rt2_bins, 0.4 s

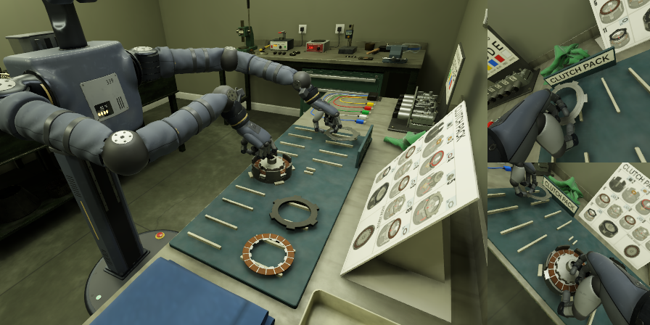R 524 172 67, -15 10 -98, 97 20 -13, 20, tips 17 23 107, 17 71 108, 6 44 74, -10 40 66, -22 39 60. L 680 470 40, 6 -13 -99, -98 -20 -3, 8, tips 18 -30 107, 18 -61 110, 6 -45 63, -10 -43 56, -22 -42 51. Base. Camera 856 -522 513, -41 75 -52, 89 45 -6

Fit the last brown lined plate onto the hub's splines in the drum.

0 146 79 135 126 126 122 201 128 128 128 128 128 127 128 128 128 128 128 128 128 128 128 99 82 141 128 132 88 255 128 128 128 128 128 128 128 128 128 128 128 128 128 128 128 128 128 128
